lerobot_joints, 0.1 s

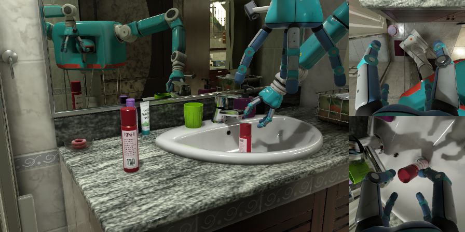R joints 10 109 -62 96 -29 7 -1, 340 -671 1025, 56 -6 -83, -52 76 -40, 65, tips 0 -39 123, 39 0 123, 0 39 123, -39 0 123. L joints 105 19 -66 102 -75 93 17, 285 -53 1250, 0 0 -100, 0 -100 0, 126, tips 0 73 123, 73 0 123, 0 -73 123, -73 0 123. Torso joints 620. Camera 325 455 1315, 26 -93 -25, -96 -27 -1
{"right_j1.pos": 10.3, "right_j2.pos": 108.7, "right_j3.pos": -61.9, "right_j4.pos": 95.9, "right_j5.pos": -28.7, "right_j6.pos": 7.1, "right_j7.pos": -1.2, "right_grip.pos": 52, "right_thumb_x.pos": 0.0, "right_thumb_y.pos": -39.0, "right_thumb_z.pos": 123.4, "right_index_x.pos": 39.1, "right_index_y.pos": 0.0, "right_index_z.pos": 123.0, "right_middle_x.pos": 0.0, "right_middle_y.pos": 39.4, "right_middle_z.pos": 123.3, "right_ring_x.pos": -39.0, "right_ring_y.pos": 0.0, "right_ring_z.pos": 123.2, "left_j1.pos": 104.6, "left_j2.pos": 18.5, "left_j3.pos": -66.4, "left_j4.pos": 102.3, "left_j5.pos": -74.7, "left_j6.pos": 92.8, "left_j7.pos": 16.6, "left_grip.pos": 100, "left_thumb_x.pos": 0.0, "left_thumb_y.pos": 72.7, "left_thumb_z.pos": 123.1, "left_index_x.pos": 72.8, "left_index_y.pos": 0.0, "left_index_z.pos": 123.1, "left_middle_x.pos": 0.0, "left_middle_y.pos": -72.8, "left_middle_z.pos": 123.1, "left_ring_x.pos": -72.8, "left_ring_y.pos": 0.0, "left_ring_z.pos": 123.1, "t1.pos": 619.6}

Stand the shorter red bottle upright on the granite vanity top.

{"right_j1.pos": 12.4, "right_j2.pos": 104.8, "right_j3.pos": -63.6, "right_j4.pos": 92.6, "right_j5.pos": -29.1, "right_j6.pos": 6.6, "right_j7.pos": -2.4, "right_grip.pos": 52, "right_thumb_x.pos": 0.0, "right_thumb_y.pos": -39.0, "right_thumb_z.pos": 123.4, "right_index_x.pos": 39.0, "right_index_y.pos": 0.0, "right_index_z.pos": 123.7, "right_middle_x.pos": 0.0, "right_middle_y.pos": 39.5, "right_middle_z.pos": 123.5, "right_ring_x.pos": -38.5, "right_ring_y.pos": 0.0, "right_ring_z.pos": 123.1, "left_j1.pos": 104.6, "left_j2.pos": 18.5, "left_j3.pos": -66.4, "left_j4.pos": 102.3, "left_j5.pos": -74.7, "left_j6.pos": 92.8, "left_j7.pos": 16.6, "left_grip.pos": 100, "left_thumb_x.pos": 0.0, "left_thumb_y.pos": 72.7, "left_thumb_z.pos": 123.1, "left_index_x.pos": 72.8, "left_index_y.pos": 0.0, "left_index_z.pos": 123.1, "left_middle_x.pos": 0.0, "left_middle_y.pos": -72.8, "left_middle_z.pos": 123.1, "left_ring_x.pos": -72.8, "left_ring_y.pos": 0.0, "left_ring_z.pos": 123.1, "t1.pos": 619.6}
